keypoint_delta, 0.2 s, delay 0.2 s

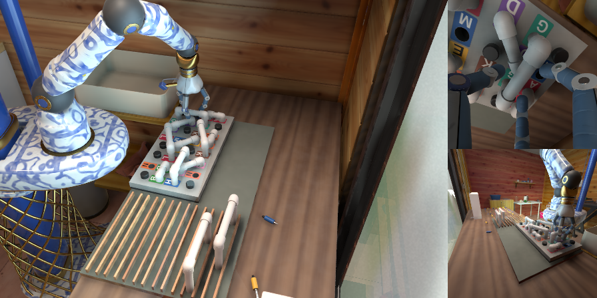R -111 817 1165, 1 100 3, 27 -3 96, 52, tips 0 -34 147, 30 17 147, -29 17 147. Base. Camera 920, 0 65 76, 100 -1 0

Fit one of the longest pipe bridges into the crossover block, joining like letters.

R504448455490500493513499504t500495500i504502500m497502500 B500500500
